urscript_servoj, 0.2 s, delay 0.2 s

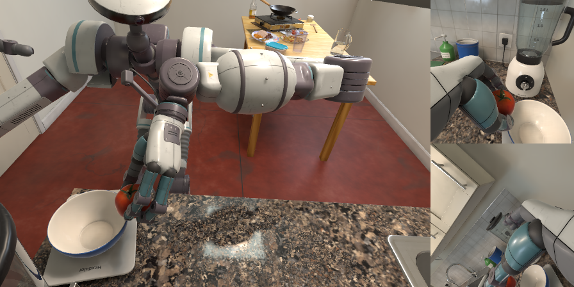R joints 85 46 -4 139 -119 67 -71, 607 -133 1268, 28 96 -8, 95 -27 11, 119, tips 21 -14 152, 30 130 154, 6 130 155. L joints -35 123 87 132 52 -73 120, 716 112 1055, 38 -47 -79, -87 -47 -14, 55, tips 22 -19 153, 30 -94 154, 6 -95 154. Torso joints 273. Camera 1022 256 1453, -77 1 -63, -3 100 5
servoj([1.4796, 0.7984, -0.0697, 2.4264, -2.0709, 1.1619, -1.2363]) # right
rq_move(0) # right
set_thumb([0.021, -0.014, 0.152]) # right
set_index([0.030, 0.130, 0.154]) # right
set_middle([0.006, 0.130, 0.155]) # right
servoj([-0.6066, 2.1421, 1.5190, 2.3029, 0.9083, -1.2820, 2.0997]) # left
rq_move(138) # left
set_thumb([0.022, -0.019, 0.153]) # left
set_index([0.030, -0.094, 0.154]) # left
set_middle([0.006, -0.095, 0.154]) # left
set_torso([0.273])

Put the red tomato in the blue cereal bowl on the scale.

servoj([1.4754, 0.7975, -0.0705, 2.4285, -2.0731, 1.1606, -1.2365]) # right
servoj([-0.6062, 2.3391, 1.5119, 2.2301, 0.9308, -1.3261, 2.1056]) # left
rq_move(170) # left
set_thumb([0.022, -0.028, 0.152]) # left
set_index([0.030, -0.089, 0.154]) # left
set_middle([0.006, -0.091, 0.154]) # left
set_torso([0.275])
